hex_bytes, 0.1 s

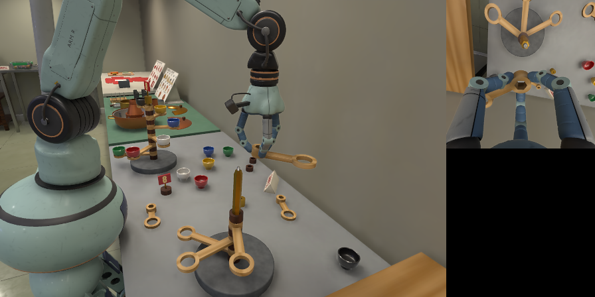R 91 246 568, 2 100 1, -14 0 99, 27, tips 0 -21 146, 19 11 146, -19 11 146. Base. Camera 595, 1 40 92, 100 -2 0

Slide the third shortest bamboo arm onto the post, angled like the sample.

8677D07D27FA80A869E8D800800800800800800800800800800800800
